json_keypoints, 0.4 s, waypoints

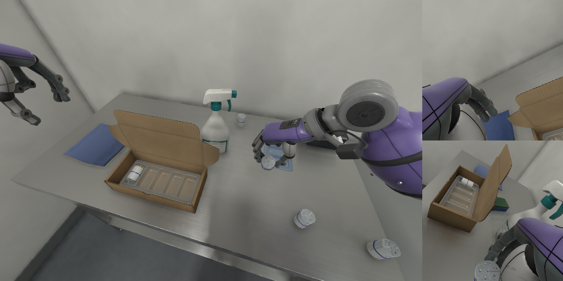R 422 -156 153, -4 -2 -100, 53 85 -3, 29, tips 15 24 124, 24 69 125, 6 67 125, -10 43 56. L 429 321 320, 0 0 -100, -100 0 0, 59, tips 15 -9 124, 23 -83 125, 6 -84 125, -10 -40 66. Base. Head 0 47. Camera 171 0 497, 68 0 -73, 0 -100 0
{"right": {"points": [426.0, -153.5, 272.7, 408.7, -176.5, 153.7, 434.8, -134.6, 152.0], "thumb": [14.7, 23.5, 124.3], "index": [24.3, 69.0, 125.4], "middle": [5.8, 66.9, 125.0], "ring": [-9.9, 42.9, 55.5]}, "left": {"points": [429.5, 320.5, 439.9, 389.8, 320.7, 320.0, 469.0, 320.6, 319.9], "thumb": [15.3, -9.4, 124.2], "index": [23.2, -83.5, 125.3], "middle": [6.4, -83.7, 125.5], "ring": [-9.9, -40.3, 65.6]}, "base": [0.0, 0.0, 0.000], "head": [0.001, 0.819]}

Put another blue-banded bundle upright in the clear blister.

{"right": {"points": [350.6, 24.1, 265.1, 376.0, -22.1, 155.9, 384.4, 10.7, 149.4], "thumb": [17.6, 45.3, 118.4], "index": [22.3, 56.2, 121.7], "middle": [5.6, 58.7, 122.0], "ring": [-9.9, 42.8, 55.7]}, "left": {"points": [429.4, 320.8, 439.9, 389.8, 320.8, 319.9, 469.0, 320.7, 319.9], "thumb": [15.0, -9.9, 124.2], "index": [23.2, -83.6, 125.3], "middle": [6.4, -83.6, 125.5], "ring": [-9.9, -40.3, 65.7]}}
